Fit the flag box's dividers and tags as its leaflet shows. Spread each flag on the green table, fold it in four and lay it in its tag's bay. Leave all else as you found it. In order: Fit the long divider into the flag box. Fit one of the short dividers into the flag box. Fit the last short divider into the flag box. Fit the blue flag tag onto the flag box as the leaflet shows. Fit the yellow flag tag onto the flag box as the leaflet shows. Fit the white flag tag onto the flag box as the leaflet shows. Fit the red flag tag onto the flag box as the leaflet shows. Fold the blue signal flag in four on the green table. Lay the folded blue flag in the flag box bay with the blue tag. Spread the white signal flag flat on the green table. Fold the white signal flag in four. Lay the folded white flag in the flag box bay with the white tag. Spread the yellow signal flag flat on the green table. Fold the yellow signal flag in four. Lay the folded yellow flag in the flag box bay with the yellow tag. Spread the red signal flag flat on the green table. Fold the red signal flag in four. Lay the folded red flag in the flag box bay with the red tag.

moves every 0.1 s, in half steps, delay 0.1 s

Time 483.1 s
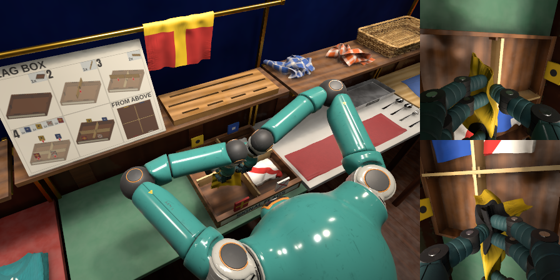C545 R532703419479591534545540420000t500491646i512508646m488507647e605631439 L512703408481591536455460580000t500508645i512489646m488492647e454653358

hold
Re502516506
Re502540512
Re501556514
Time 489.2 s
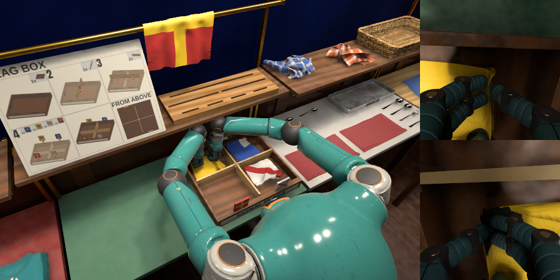C545 R506745465491598515549517415004t500489645i512511646m488509646e582674434 L487744454492598516451482585004t500511645i512488646m488490646e474675373

Rt500493500i500507500m500508500 Lt500508501
Ri500503500 Lt500503500
Lm500499500
hold
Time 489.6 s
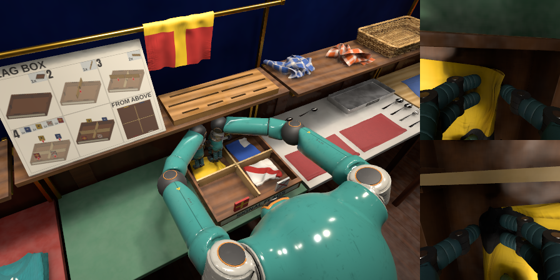C545 R506745465490598515549517415022t500480645i512519647m488519646e582674434 L487744454492598516451482585022t500520645i512481646m488481646e474674373

L500500500
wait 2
R498496505506500504500 L497498503505500502500
R495492510511500506500 L495492508511500506500
R497486510516500509500 L495484508516500509500
R500478504520500512500 L498476505519502510500
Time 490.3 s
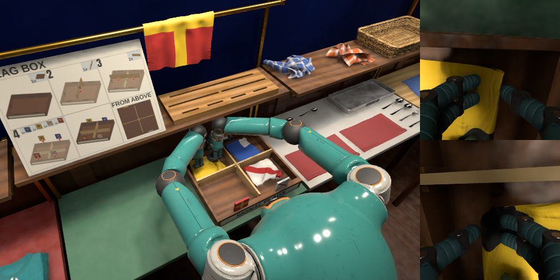C545 R506743467487597520548523416022t500480645i512519647m488519646e585673436 L486743455489597521452476584022t500520645i512481646m488481646e471674371

R504468494520500512500 L502468493520500512500
R509462486519500510500e540474519 L509462484520500512500
R517462476516500509500e541472518 L513462473516500509500e460476475
R523468470514500508500 L517468466514500508500e465478475
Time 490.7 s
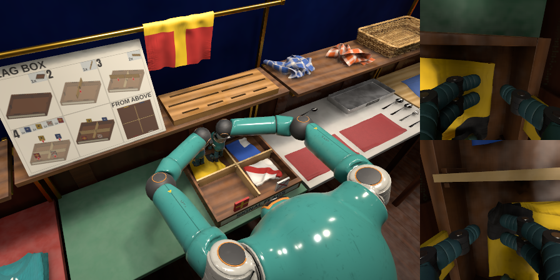C545 R507735465479591535545541421022t500480645i512519647m488519646e594669440 L487735453481591536455459579022t500520645i512481646m488481646e463670366

R526472466511500506500 L517470461514500508500e469482476
R526472466511500506500 L515470462511500506500
R527472466 L515472460506500504500
R529476465503500501500 L514476458503500501500
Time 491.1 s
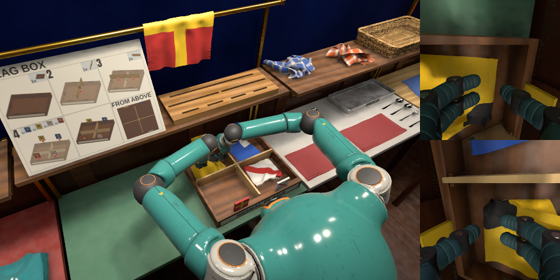C545 R512730458474587542543549424022t500480645i512519647m488519646e602665442 L490729446477587544457451576022t500520645i512481646m488481646e457666361

R528476468 L514476458
R530476467 L511478457500500500500
R530476467 L513476456
R531478469 L512476459
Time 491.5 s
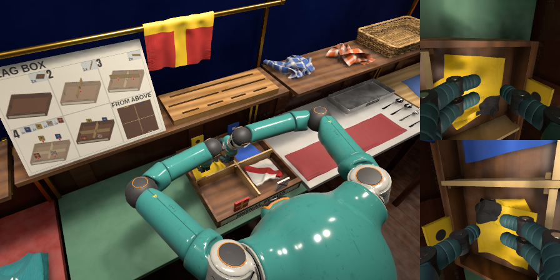C545 R519724451474587543543550425022t500480645i512519647m488519646e607662443 L492724436477586544457450575022t500520645i512481646m488481646e453664357

R529480469 L511478461
R526482473 L510482464
R520486479 L508486471
R516488485 L507490480
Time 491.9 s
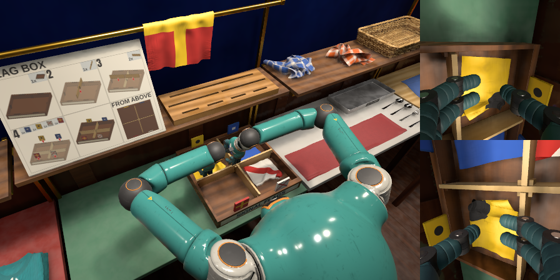C545 R525720445474587543543550425022t500480645i512519647m488519646e611660443 L495720428477586544457450575022t500520645i512481646m488481646e451661355

R507494491 L505494490
R501498497 L500498496
hold
hold
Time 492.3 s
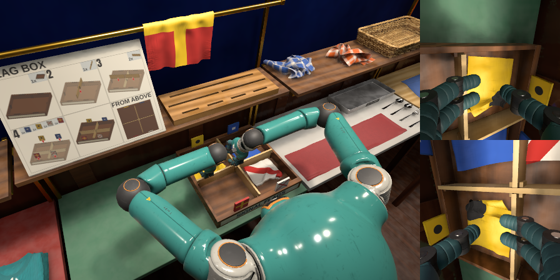C545 R526719443474587542543550425022t500480645i512519647m488519646e612660444 L495719426477587544457450575022t500520645i512481646m488481646e450661354

R500500500 B499501500
B492505500
L500500500 B479511500
B465518500
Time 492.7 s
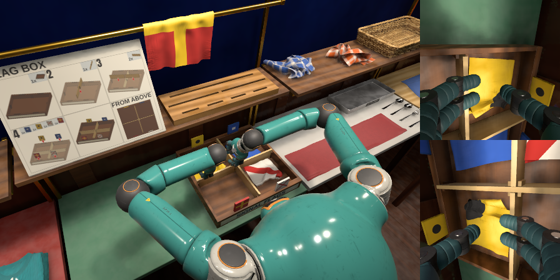C545 R526719440474587542543549424022t500480645i512519647m488519646e612660439 L495719423477587544457451576022t500520645i512481646m488481646e450661350

B456523501
B455524501
B462521501
B474514500
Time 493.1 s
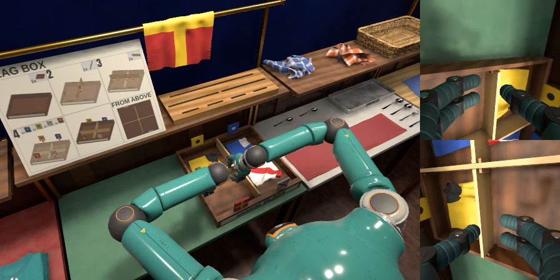C545 R526718418474587543543550425022t500480645i512519647m488519646e612659419 L496718400477586544457450575022t500520645i512481646m488481646e451661329

hold
hold
hold
R499502503500500500500
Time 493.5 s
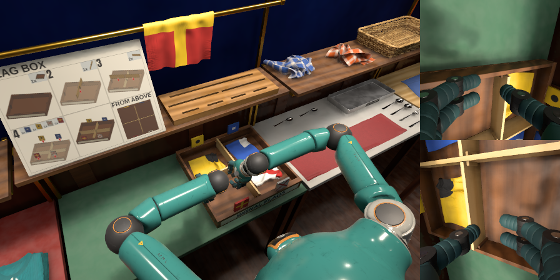C545 R527719416474587542543549425022t500480645i512519647m488519646e612660416 L496719399477587544457450575022t500520645i512481646m488481646e451661326

hold
hold
hold
hold
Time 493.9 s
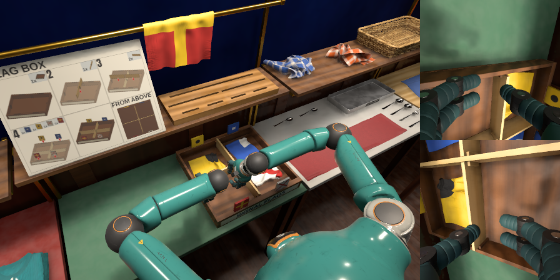C545 R526719416474587543543550425022t500480645i512519647m488519646e612660416 L496719398477587544457450575022t500520645i512481646m488481646e451661326

hold
hold
R502478499506500504500t500495500i500505500m500505500 L499478498506500504500t500505500i500495500m500495500
R503456503513500506500t500487500i500513500m500513500 L497456499511500506500t500513500i500487500m500487500
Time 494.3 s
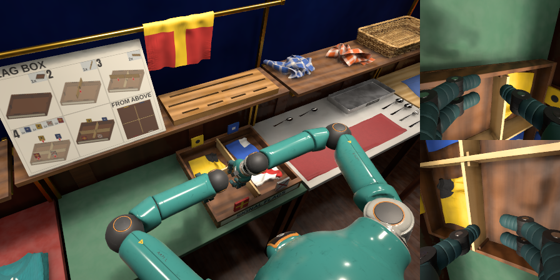C545 R527716416472585545542553426028t500477645i512522647m488522646e612659416 L496716398475585547458447574027t500523645i512479646m488478646e451660326

R504434505518502508500t500487500i500513500m500513500 L495434498517500511500t500513500i500487500m500487500
R505422502521502511500 L495422498520500514500
R505414502522500513500 L493412498523500515500
R507410506525500514500 L493408498525500514500
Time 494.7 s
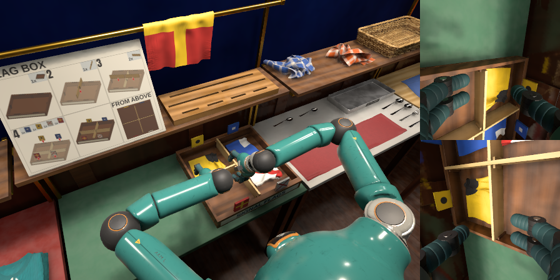C545 R527701417467576556538565434049t500466645i512533647m488533646e615652416 L494701398468576557463435566049t500534645i512468646m488468647e450653324

R507408506527502513500 L495408498525500514500
R504408505527502513500 L492408497525498514500
R504410505525502514500 L492410497525498514500
R505412507525502514500 L491412499525500516500
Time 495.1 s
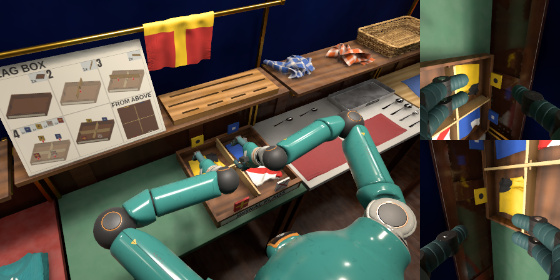C545 R528681418460560570529580448050t500466645i512533647m488533646e617643415 L492681398461560570470420552050t500534645i512467646m488467647e449644322

R500420511527500513500 L493420505525500516500
R495430515527500513500 L490430513525498514500
R492440518527500513500 L489438517525500514500
R490440519527500515500 L488440518527500515500
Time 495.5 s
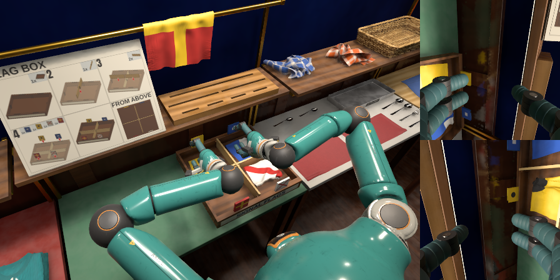C545 R528664421455541579520591464050t500466645i512533647m488533646e618638414 L490664400455541579480409536050t500534645i512467646m488467647e449639321

R490442519525500516500 L489442517527500515500
R490440519525500514500 L489440517527500515500
R491440521527500513500 L489440517525500516500
R491442521527500515500e503488497 L488442518525500516500
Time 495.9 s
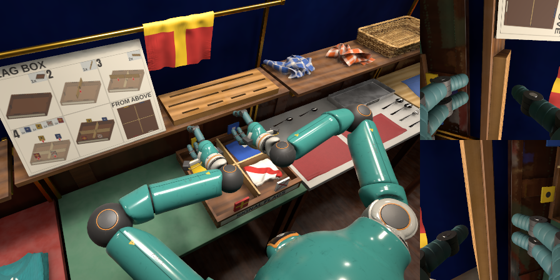C545 R525651426452520585510598483050t500466645i512533647m488533646e618636413 L488651404452520586490402517050t500534645i512467646m488467647e449636320

R491444521527500515500e503488497 L488442518527500515500
R490442519527500515500 L488442518527500515500
R489444521525500516500 L488444520525500514500e504488499
R487450527525500516500 L486450525525500514500e502492499
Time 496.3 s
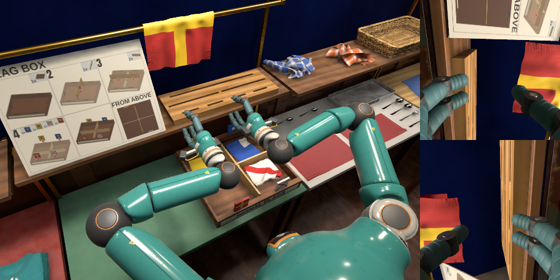C545 R523638430451497587498600502050t500466645i512533647m488533646e619634413 L485638408451498587501400498050t500534645i512467646m488467647e450634319

R482462537527500513500 L481462533527500515500
R476474544527500513500 L475474542527500515500
R473480547527500515500 L473480547525500516500
R473480547525500516500 L473480547525500516500
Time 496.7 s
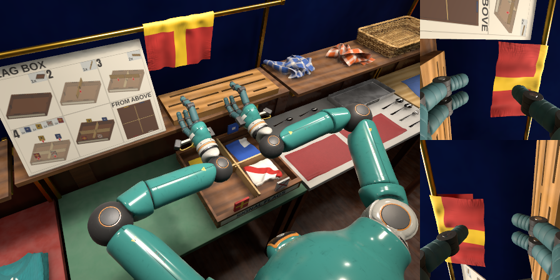C545 R518630439453475584488597522050t500466645i512533647m488533646e617638414 L480630417452475584512403478050t500534645i512467646m488467647e450637321

R476482544524500512500 L476482544525500514500
R478484538521500511500 L478484538521500511500
R483486532517500511500 L484488530516500509500
R488490524514500508500 L487490522514500508500
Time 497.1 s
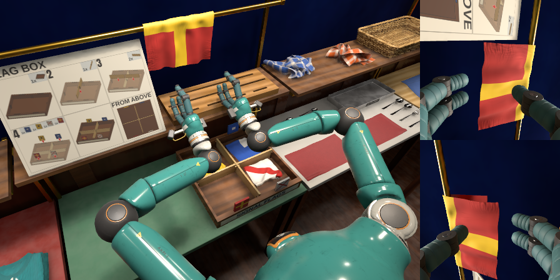C545 R514626447456458579479591537050t500466645i512533647m488533646e613642414 L476626425455458579521409463050t500534645i512467646m488467647e451641325

R494494513 L492496514
hold
hold
hold
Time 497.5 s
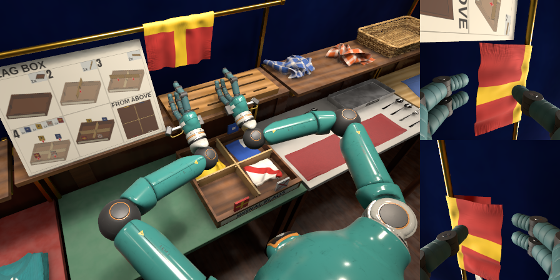C545 R513626448456455578478589540050t500466645i512533647m488533646e612643415 L475626427456455577522411460050t500534645i512467646m488467647e452642325

R494498507501500502500 L494498507501498502500
R488496513e489496498 L490494513501494502500
R482494520503500501500e484496498 L484494519503490501500
R482492524505500502500e482498498 L481492522503488503500
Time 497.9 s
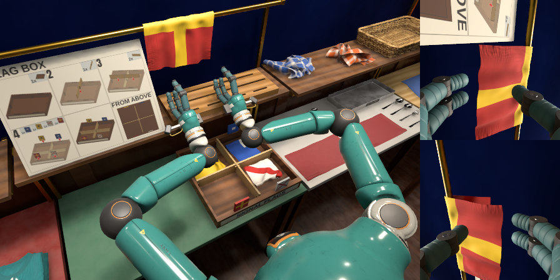C545 R511624451457453577477588541050t500466645i512533647m488533646e610642414 L473624429453453575525412460050t500534645i512467646m488467647e453642327

R479494528 L480492527503486503500
R477492528503500503500 L479488528503486503500
R477488528505500502500 L479488528505486502500e525496527
R477492528504500500500 L479490528505486502500
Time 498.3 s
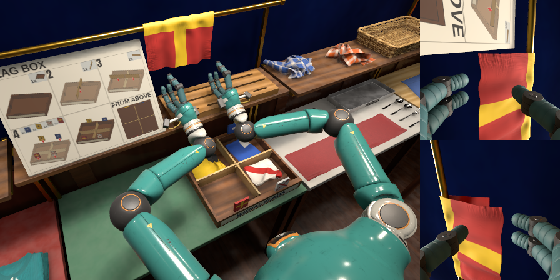C545 R506623457458450576476587544050t500466645i512533647m488533646e605643414 L468623435447450569531413461050t500534645i512467646m488467647e458643333

R477492528503500503500 L479490528503486503500
R479490528503500503500 L477490528503486501500
R479488528503500501500 L476488526503488501500
R483482528 L478484526501492502500
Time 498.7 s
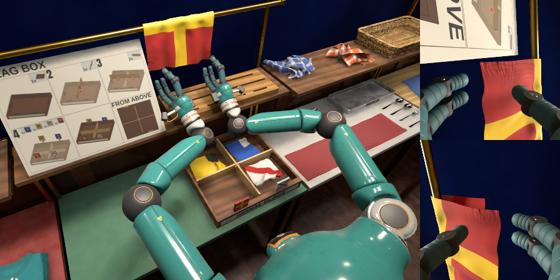C545 R501621463459447574474585546050t500466645i512533647m488533646e600644413 L463620441441447561536415462050t500534645i512467646m488467647e464643338

R486482525 L477480524
R486482520 L478482521
R489486517 L483486517
R494490513 L488490513
